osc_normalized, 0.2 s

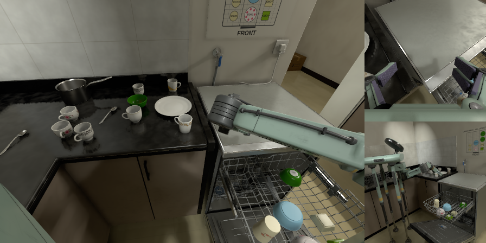R 731 134 947, 72 5 -69, 5 -100 -2, 120. Base. Head 32 39. Camera 229 45 1343, 66 41 -63, 52 -85 0

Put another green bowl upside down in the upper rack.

[0.041, 0.309, 0.005, 0.001, -0.022, 0.244, -1.00, 0.000, 0.000, 0.000, 0.000, 0.000]
